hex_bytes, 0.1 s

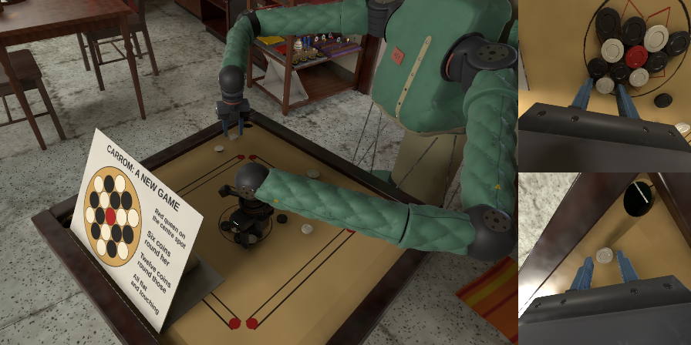R -76 793 1116, 0 100 0, 97 0 23, 42. L -3 806 648, -1 100 0, 70 0 71, 42. Base. Camera 819, 1 66 75, 100 -2 0

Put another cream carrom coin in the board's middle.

8008008008008008009D88028017F98008008009C8800800800
